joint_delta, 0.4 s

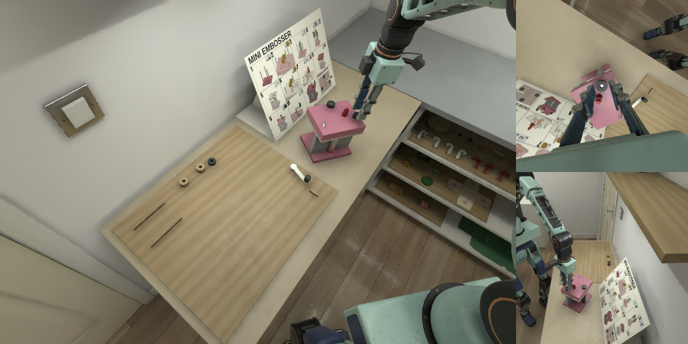R joints 2 44 -9 82 7 55 83, 605 -78 190, 0 0 -100, -99 11 0, 33. Torso joints 431. Base. Camera 68 356 743, 54 -14 -83, -18 -98 4

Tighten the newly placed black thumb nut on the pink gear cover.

R588491634495389510036500 T499 B500500500
